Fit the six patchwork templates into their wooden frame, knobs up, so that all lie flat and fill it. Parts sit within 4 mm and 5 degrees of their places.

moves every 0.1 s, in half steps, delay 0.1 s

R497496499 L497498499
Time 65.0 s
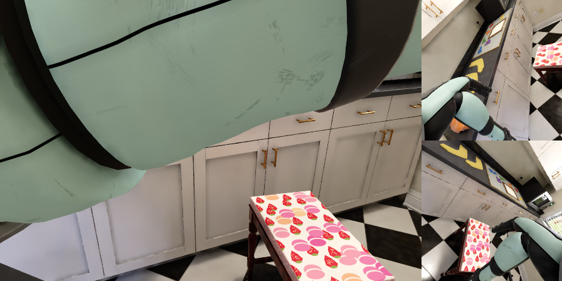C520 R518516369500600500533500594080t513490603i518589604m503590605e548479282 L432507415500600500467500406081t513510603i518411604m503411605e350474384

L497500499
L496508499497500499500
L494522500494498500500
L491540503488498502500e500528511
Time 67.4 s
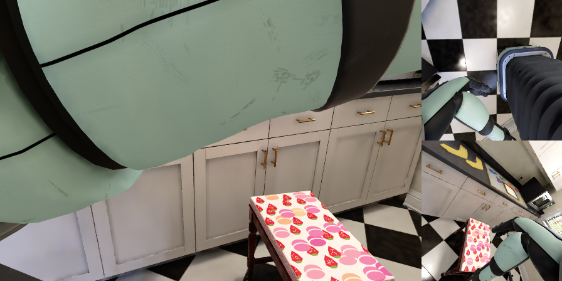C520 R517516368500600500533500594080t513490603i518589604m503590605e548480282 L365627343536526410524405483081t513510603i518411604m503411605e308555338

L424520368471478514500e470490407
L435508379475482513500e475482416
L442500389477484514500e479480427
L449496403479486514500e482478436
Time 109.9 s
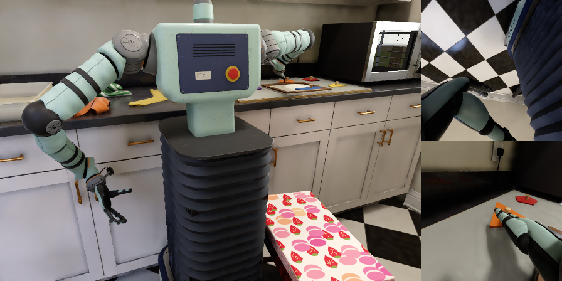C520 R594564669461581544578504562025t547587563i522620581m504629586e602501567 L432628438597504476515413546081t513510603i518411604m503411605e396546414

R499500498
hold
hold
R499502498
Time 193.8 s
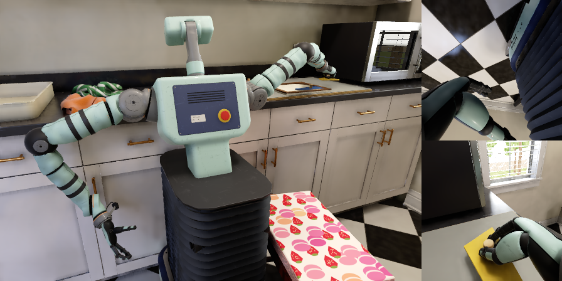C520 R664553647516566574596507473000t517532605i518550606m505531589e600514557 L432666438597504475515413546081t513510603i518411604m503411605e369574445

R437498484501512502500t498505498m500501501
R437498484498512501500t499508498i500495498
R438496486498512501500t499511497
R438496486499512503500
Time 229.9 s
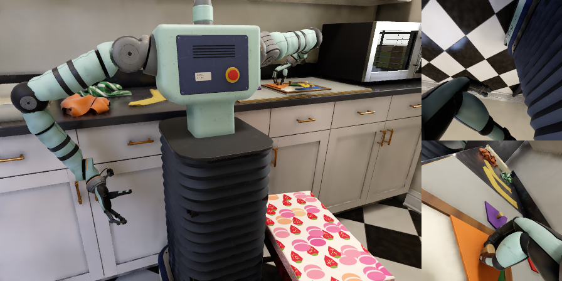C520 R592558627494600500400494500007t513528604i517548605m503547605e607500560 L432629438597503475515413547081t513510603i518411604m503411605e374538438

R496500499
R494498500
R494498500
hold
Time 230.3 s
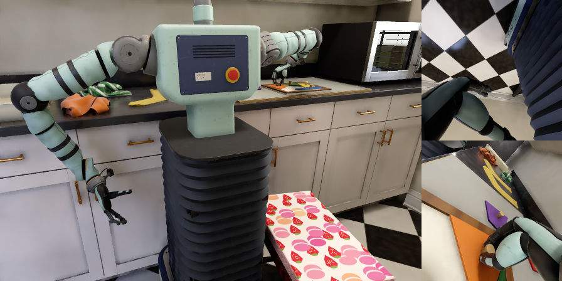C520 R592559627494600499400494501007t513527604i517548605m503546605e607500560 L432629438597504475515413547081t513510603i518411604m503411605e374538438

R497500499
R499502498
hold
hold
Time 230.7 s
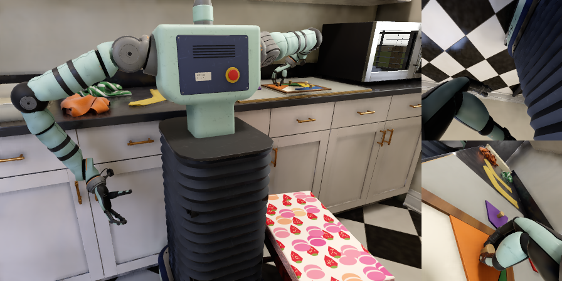C520 R592559627495600500400495501007t513527604i517548605m503546605e607501560 L432629438597503475515413547081t513510603i518411604m503411605e374538438

Rt500504499i500498500m500499500
R500498500t500501500i500501500m500499500
Rt500499500m500501500
R499496498t500498500i500502500m500502500
R499496498t500497500i500502500m500503500
R499494498t500497500i500503500m500504500
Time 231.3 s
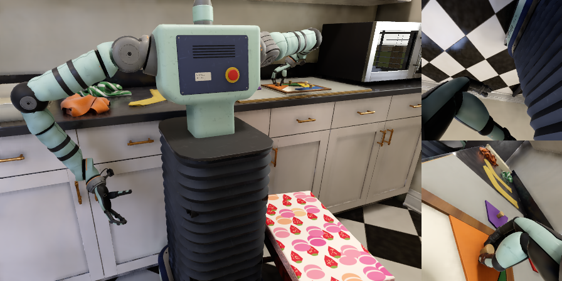C520 R592559627495600500400495500011t513525605i517550605m503547605e607501561 L432629438597503475515413547081t513510603i518411604m503411605e374538438

Rt500491500i500509500m500512500
R501492497i500510500m500513500
R501476497t500495500
R499460498
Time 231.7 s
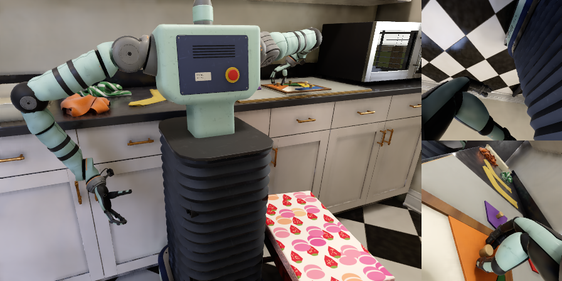C520 R592558627494600499400494500029t513517605i517559605m503559605e607500560 L432629438597503475515413547081t513510603i518411604m503411605e374538438

R492460496500496500500
R484468497500490500500
R461476499501478502500
R437484496500464500500
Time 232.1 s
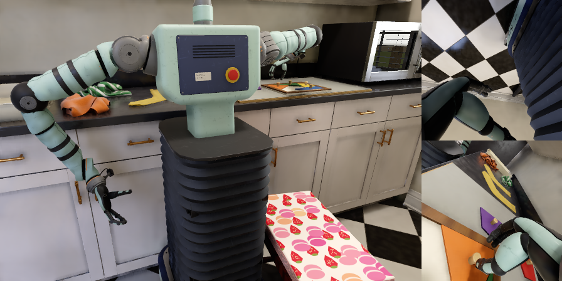C520 R589550627495600500400495495032t513516605i517561605m503562605e607498560 L432629438597504475515413547081t513510603i518411604m503411605e374538438

R410494497500448500500
R393504497502438499500
R397512496502440499500
R413516494500448500500
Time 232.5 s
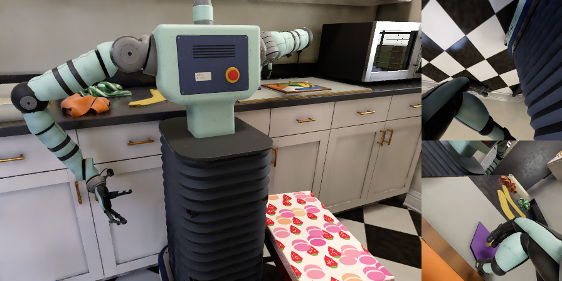C520 R569551626496600498411495455032t513517605i517561605m503562605e600500568 L432629438597503475515413547081t513510603i518411604m503411605e374538438

R439516496500464500500
R463512498500478500500
R484506497
hold
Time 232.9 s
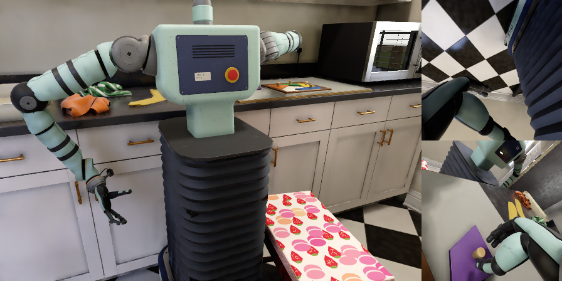C520 R557554626497600497424495435032t513517605i517561605m503562605e591503576 L432629438597503475515413547081t513510603i518411604m503411605e374538438

hold
hold
R499514498t500506500i500495500m500495500
R499530498
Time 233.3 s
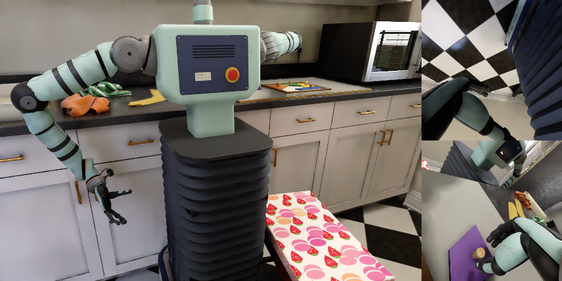C520 R557555626496600497424495435032t513517605i517561605m503562605e591503576 L432629438597503475515413547081t513510603i518411604m503411605e374538438

R501528497t500506500m500495500
R503518497502500499500t500505500i500495500m500495500
R501506497t500504500m500495500
Rt500504500i500495500m500495500
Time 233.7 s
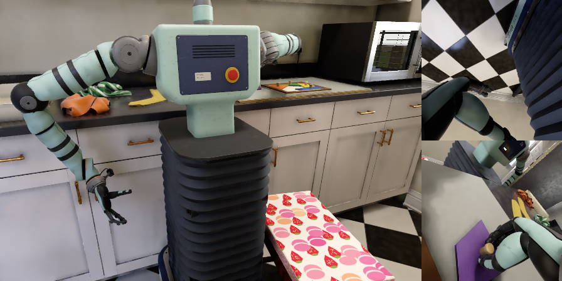C520 R557561626497600497424496435018t513524605i517555605m503555605e591506576 L432629438597503475515413547081t513510603i518411604m503411605e374538438

Rt499505500i500495500m500495500
Rt499505500i500495500m500495500
Rt500503500i500495500m500495500
Rt500500499i500500499m500495500
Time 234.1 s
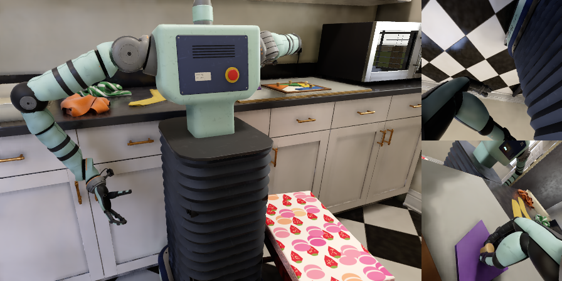C520 R557561626497600498424496435009t513528605i518550606m503549605e591506576 L432629438597503475515413547081t513510603i518411604m503411605e374538438

R501488497i500500499m500495500
R501474497t500503499i500497499m500499500
R505460496500496500500t500508498i500494499
R514452491500490500500
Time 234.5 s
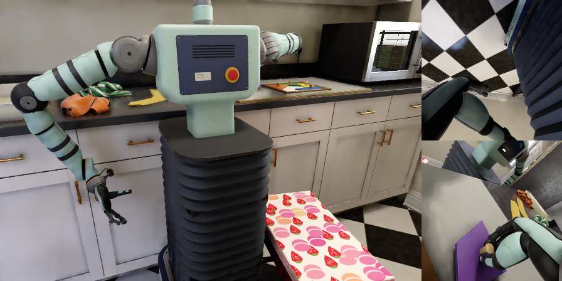C520 R557557626497600498425496435008t513527604i518550605m503546606e591504576 L432629438597503475515413547081t513510603i518411604m503411605e374538438

R534454482500478500500m501499499
R556462472500464500500t501507499
R578476462500448500500
R597488456499436498500t502508498i499494498m500498498
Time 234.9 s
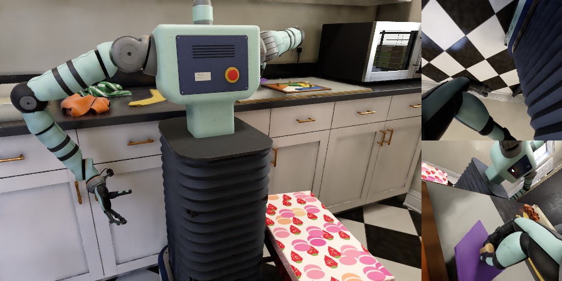C520 R566549622497600498440496420007t512528605i518549606m504546605e593499574 L432629438597503475515413547081t513510603i518411604m503411605e374538438

R602494452497430499500
R598496453497428499500
R583498458499428498500
R567498466499428498500m500498500
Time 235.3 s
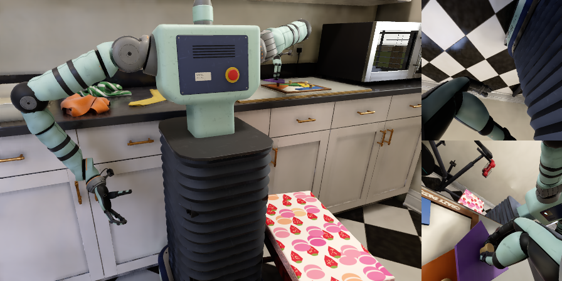C520 R588548612499600496489496401007t513528605i518550606m504546604e598491569 L432629438597503475515413547081t513510603i518411604m503411605e374538438

R552496473499426498500
R541498479499426498500
R531498485499426498500
R523498488499428498500
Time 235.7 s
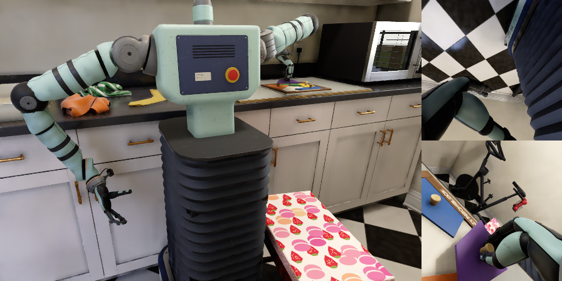C520 R599548607501600496544496410006t513528605i518550606m503546605e602486562 L432629438597503475515413547081t513510603i518411604m503411605e374538438

R518496490499428498500
R514496491500428500500
R510498492500428500500
R504498494502428499500
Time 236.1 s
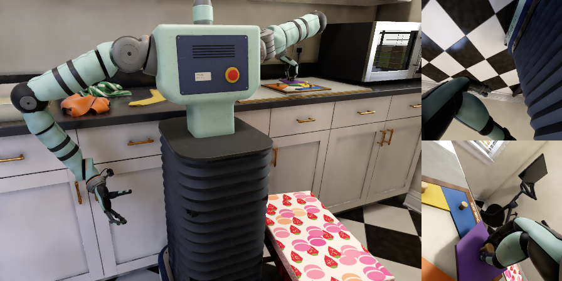C520 R603548605503600497585496447006t513528605i518550606m503546605e608485555 L432629438597503475515413547081t513510603i518411604m503411605e374538438

R503496497502430499500
R501496497500430500500
R501498497500430500500
R501496497500430500500
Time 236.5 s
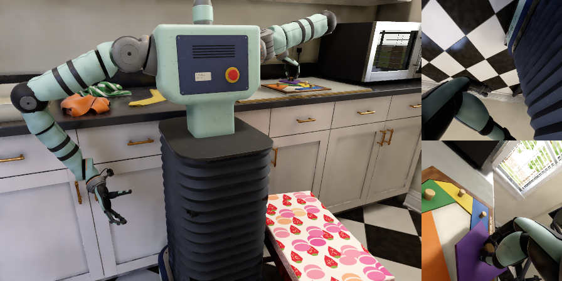C520 R603548605505600500600495500006t513528605i518550606m503546605e613485545 L432629438597503475515413547081t513510603i518411604m503411605e374538438

R501496496500430500500e526514436
R501498496501428502500
R501498497501428502500
R501498497501430502500
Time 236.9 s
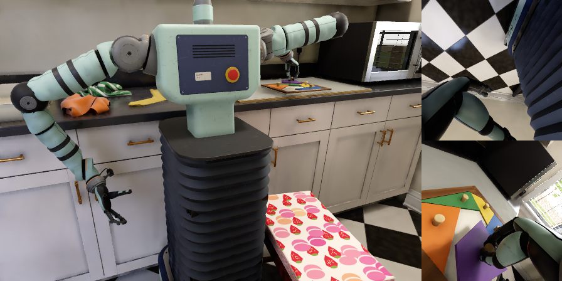C520 R603548605504600502585495553006t513528605i518550606m503546605e619488531 L432629438597503475515413547081t513510603i518411604m503411605e374538438

R501496497501438502500e512522437
R501498497501448502500
R502514499501462502500
R502528499501476502500e500498489
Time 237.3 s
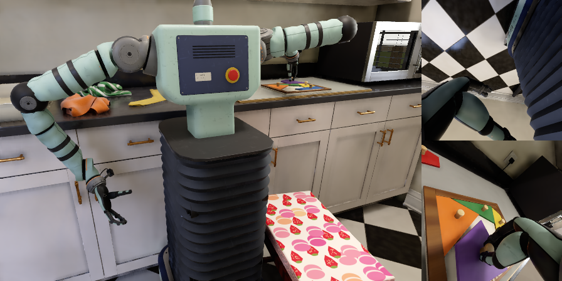C520 R603549605503600504553495585006t513528605i518550606m503546605e621492518 L432629438597504475515413547081t513510603i518411604m503411605e374538438

R502532499501488502500e499490498
R502528499e499496504
R501514497500500500500
hold
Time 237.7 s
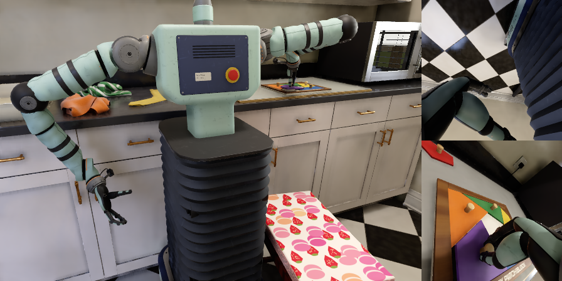C520 R603556605502600504546496589006t513528605i518550606m503546605e621491517 L432629438597503475515413547081t513510603i518411604m503411605e374538438

hold
R499498498501500497500
R499498498502500495500
R499500498502500495500
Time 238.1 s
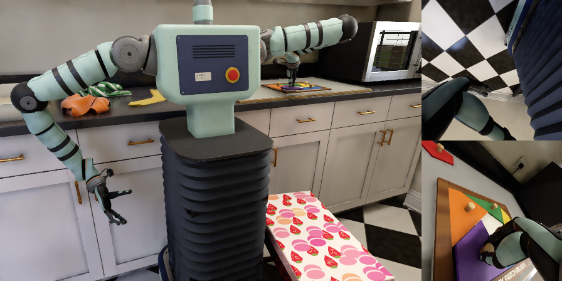C520 R603556605503600504546495589006t513528605i518550606m503546605e621491517 L432629438597503475515413547081t513510603i518411604m503411605e374538438

R501500497
R501502497501500497500e498488505
R499504498e496486508
R498502494e499494503
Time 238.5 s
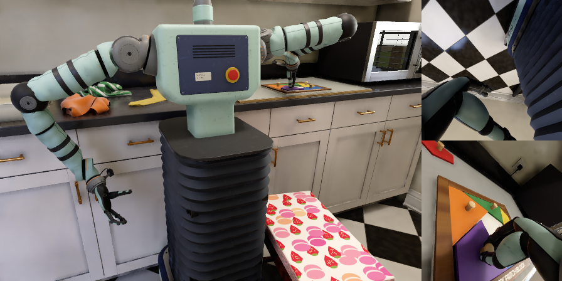C520 R603557605506600506546492589006t513528605i518550606m503546605e621490518 L432629438597503475515413547081t513510603i518411604m503411605e374538438

R498500494
R498500494
R500500494
R499500496
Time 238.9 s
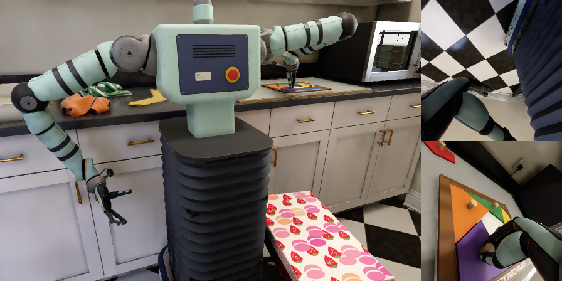C520 R603558604506600506546492589006t513529605i518550606m503546605e621489518 L432629438597503475515413547081t513510603i518411604m503411605e374538438

R499502498
R499502498
R499502498
hold
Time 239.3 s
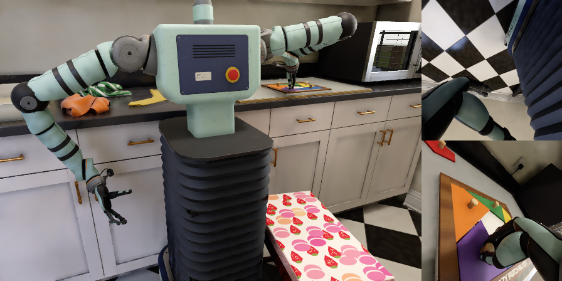C520 R603559604506600506546492589006t513529604i518550606m503546605e621489518 L432629438597503475515413547081t513510603i518411604m503411605e374538438

R499498498
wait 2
Rt501503499i500496499m500499499
Rt499500500i500499500m500499500
R499496498t500499500i500501500m500501500
Rt500498500i500502500m500502500
R499494498t500498500i500502500m500503500
Rt500497500i500503500m500503500
R500494500t500492500i500507499m500512500
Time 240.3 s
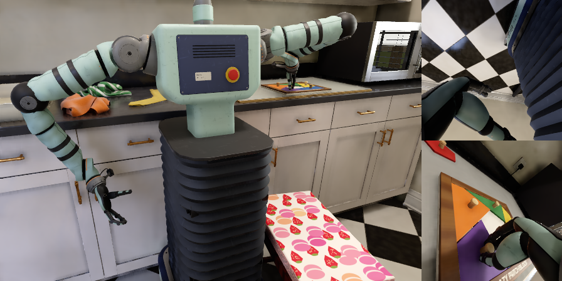C520 R603559604506600506546492589011t512527605i518553606m503548605e621489518 L432629438597503475515413547081t513510603i518411604m503411605e374538438

R500492500t500490500i500509499m500514500
R501476497t500493500m500510500
R499462498i500503500
R497462503500498500500
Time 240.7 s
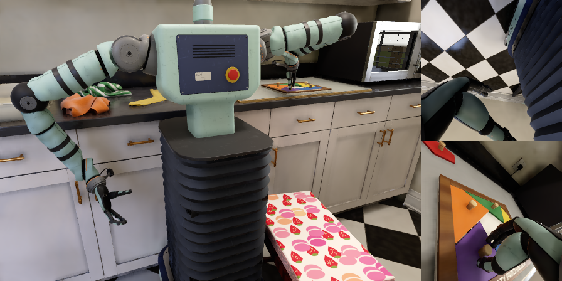C520 R603556604506600506546492589030t512518605i518561605m503561605e621488517 L432629438597503475515413547081t513510603i518411604m503411605e374538438

R493470511
R482478527500494500500
R470486547501488502500
R458492568501484502500e490500569
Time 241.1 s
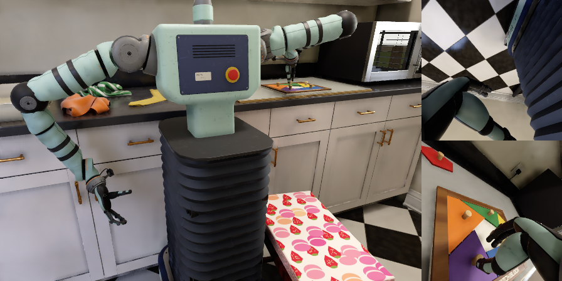C520 R601550607506600505543493590032t512517605i518562605m503562605e621487519 L432629437597503475515413547081t513510603i518411604m503411605e374538438

R444494583500482500500e482498589
R439496591500478500500
R436496596501478502500
R436496596501478502500
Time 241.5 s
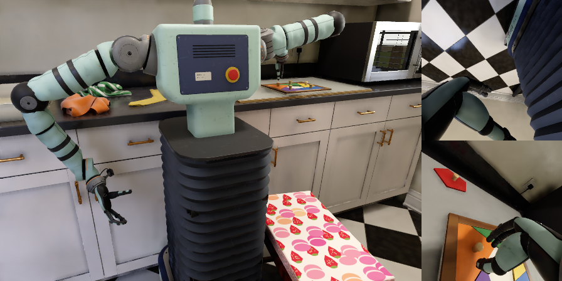C520 R589549625504600505530494595032t512517605i518562605m503562605e616486538 L432629438597503475515413547081t513510603i518411604m503411605e374538438

R436496596501476502500
R436496596501476502500
R436498596501478502500
R438502596503478501500
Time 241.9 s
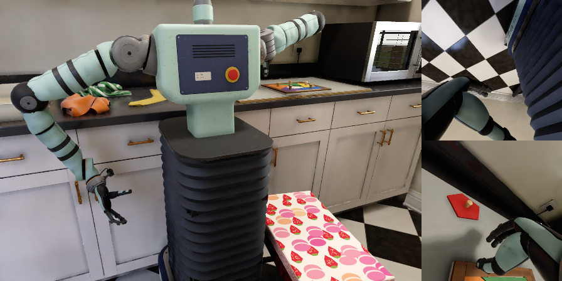C520 R575549647502600504513496599032t512517605i518561605m503562605e605485559 L432629438597503475515413547081t513510603i518411604m503411605e374538438

R439506591503478501500
R447510580503480501500
R457516566503484501500
R471518546502490499500
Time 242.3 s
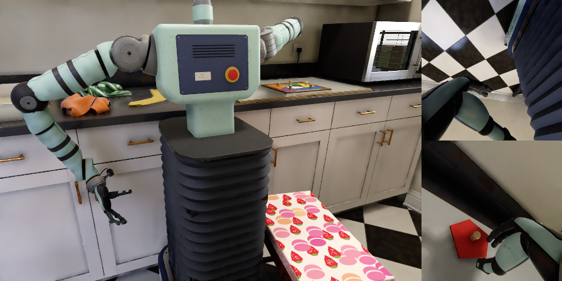C520 R561551667500600504497496600032t512517605i518561605m503562605e589489575 L432629438597503475515413547081t513510603i518411604m503411605e374538438

R486514526502494499500
R495506510
hold
R501498497
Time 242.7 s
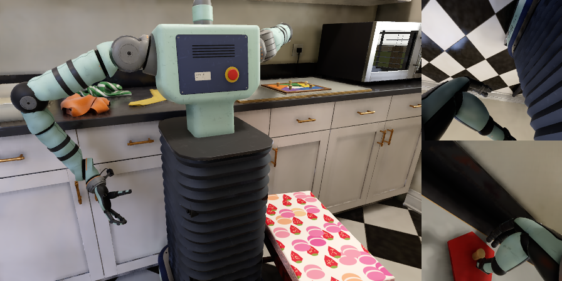C520 R557554674499600504491496600032t512517605i518561605m503562605e581495581 L432629438597503475515413547081t513510603i518411604m503411605e374538438

hold
hold
hold
R501514497t501506500i500495500m500495500
